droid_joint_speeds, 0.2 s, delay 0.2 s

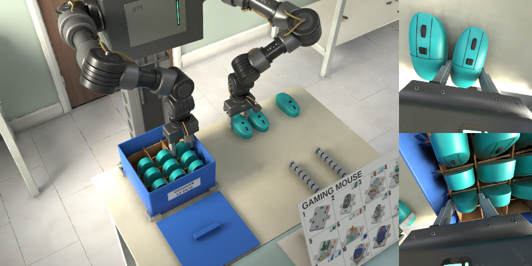R joints 102 6 -120 106 -60 5 3, 457 -73 930, -2 0 -100, 9 -100 0, 58. L joints 87 26 -123 125 -62 -20 7, 367 203 842, -1 0 -100, 6 -100 0, 60. Torso joints 783. Base. Camera 1392 -441 2078, -62 29 -73, 44 90 -2

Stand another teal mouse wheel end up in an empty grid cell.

[0.25, 0.26, 0.24, 0.18, 0.02, 0.22, 0.55, 0.47, 0.27, 0.31, 0.20, 0.22, 0.13, 0.30, -0.83, 0.55, -0.003, 0.000, 0.000, 0.00]
